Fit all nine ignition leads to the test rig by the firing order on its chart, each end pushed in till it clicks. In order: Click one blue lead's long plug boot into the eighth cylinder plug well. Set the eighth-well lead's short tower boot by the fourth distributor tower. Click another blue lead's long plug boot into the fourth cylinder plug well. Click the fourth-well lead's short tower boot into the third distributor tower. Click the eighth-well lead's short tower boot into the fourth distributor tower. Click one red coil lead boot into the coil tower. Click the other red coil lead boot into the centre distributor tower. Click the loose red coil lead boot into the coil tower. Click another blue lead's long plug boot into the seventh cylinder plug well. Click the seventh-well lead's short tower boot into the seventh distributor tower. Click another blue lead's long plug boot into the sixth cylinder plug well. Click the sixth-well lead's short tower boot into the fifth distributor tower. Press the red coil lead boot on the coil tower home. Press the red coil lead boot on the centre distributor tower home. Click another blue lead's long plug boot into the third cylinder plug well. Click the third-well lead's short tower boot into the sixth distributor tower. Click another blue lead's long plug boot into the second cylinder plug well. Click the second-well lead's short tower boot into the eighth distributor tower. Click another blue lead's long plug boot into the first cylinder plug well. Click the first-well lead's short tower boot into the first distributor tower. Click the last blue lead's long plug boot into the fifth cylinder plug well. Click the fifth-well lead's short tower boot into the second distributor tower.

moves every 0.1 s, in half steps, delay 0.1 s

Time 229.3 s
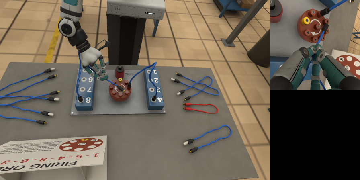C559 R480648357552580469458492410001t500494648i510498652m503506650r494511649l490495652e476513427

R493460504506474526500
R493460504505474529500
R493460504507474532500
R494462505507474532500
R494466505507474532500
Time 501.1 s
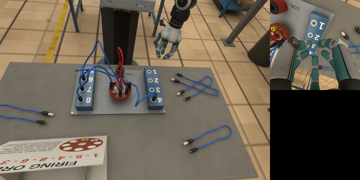C559 R553633386489598481586500448032t500476647i523493646m514519647r486519646l478493647e515503459

hold
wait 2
Rt500498501i503499502m501502500r498502501l497499501
Rt500483505i518494506m510513504r490514505l482494506
Rt500461506i550484504m523532505r476532506l449484504
Rt500447501i570477492m530542501r470542501l430477492
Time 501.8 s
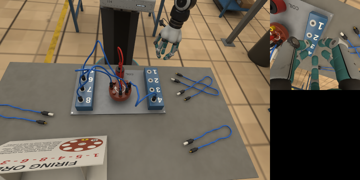C559 R553633386489598482586500448040t500471648i527491649m517523648r483523648l473491649e515503459

Rt500453495i565479481m529540495r471540495l435479481
Rt500471494m519526494
Rt500487496i519494488
Ri511496492l489496491
Ri508497494l492498493
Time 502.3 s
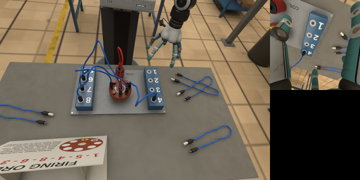C559 R553633386489598482586500448158t500410647i607465634m552572647r448572647l394465635e515503459

hold
R505504502503492501500t500507500m498498500r502497500
R520518499506476504500t500511500m496495500r504494500
R534534497509456505500t500512500i501500499m494492500r506492500
R547548492512440505500t500509500m494492500r506492500
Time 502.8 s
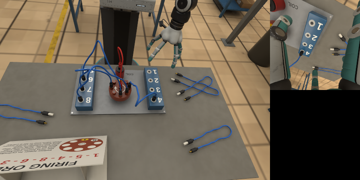C559 R556636386490598484591503460150t500418647i612464630m550569647r451568647l387464629e519506455

R554554491513432505500t500507500m494492500r506492500
R556556492513428505500t500505500m494492500r506492500
R557556494512428503500t500505500m494491500r506491500
R559556493512428501500t500505500m494491500r507491500
R558556492511426499500t500506500m494491500r507491500
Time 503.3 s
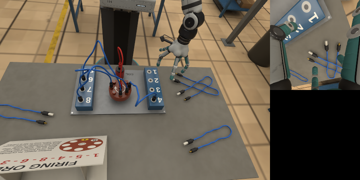C559 R572652384493599491596509525122t500429647i611464631m540555647r460555647l387464629e531519445

R556556492511426499500t500507500m493491500r507491500
R556556492510428497500t500508500m493491500r507491500
R557556494509428496500t500508500m493491500r507490500
R551552495507434496500t500508500m493491500r507490500
R542540495505446497500t500508500m493490500r507490500
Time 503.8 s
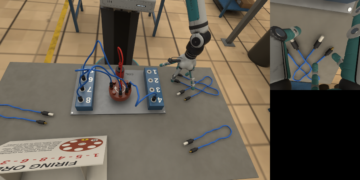C559 R587667381498600498563503578095t500439647i611464631m531543647r470542647l387464629e539533438

R528526498503462496500t500508500m493490500r507491500
R511510499t500509500m493490500r507491500
Rt500510500m493491500r507491500
Rt500511500m493491500r507490500
Rt500511500m493490500r507490500
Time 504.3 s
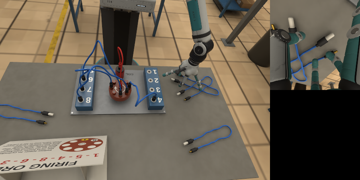C559 R594674380499600500538500593059t500455647i611464631m520528647r481527647l387464629e543541435

Rt500511499r503495499
Rt500511499m496495499r503495499
Rt500511500m497496500
Rt500511500m498497499
Rt500503499m497495498r503496499l501500501
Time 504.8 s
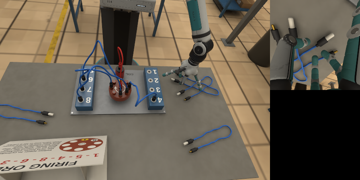C559 R594674380500600500538500592033t500472647i611464631m513519647r487518646l387464629e543541435

Rt500501500m500499500r500500501l500499500
R494502505t500502500r500500501
R483514515500498500500t500505498i501500499m498497498r502497498l501500501
R477526522t500500501i502499498m500501500r500500499l500500501
R482528518t500499500m500501500
